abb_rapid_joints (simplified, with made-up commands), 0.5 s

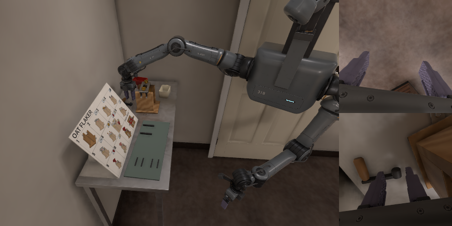R joints -47 120 -30 51 -15 60 88, 309 -830 909, -1 4 -100, -26 96 4, 38. L joints 14 -9 -25 76 -24 -90 122, 461 -9 655, 2 -4 -100, -95 30 -3, 94. Torso joints 354. Base. Camera 1033 -8 1623, -64 -44 -63, -57 82 0
T_ROB_R: MoveAbsJ [-47.4,119.6,-30.2,51.4,-15.2,59.7,87.6], v10, fine, tool0;
T_ROB_R: g_MoveTo 38.0;
T_ROB_L: MoveAbsJ [14.3,-8.6,-24.6,75.6,-23.6,-90.0,121.9], v10, fine, tool0;
T_ROB_L: g_MoveTo 94.0;
Set_torso [353.9];
Set_base [0.0,0.0,0.0];

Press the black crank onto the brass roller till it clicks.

T_ROB_R: MoveAbsJ [-53.2,117.7,-25.6,49.8,-13.7,57.9,88.5], v80, fine, tool0;
Set_base [0.0,-0.1,0.0];
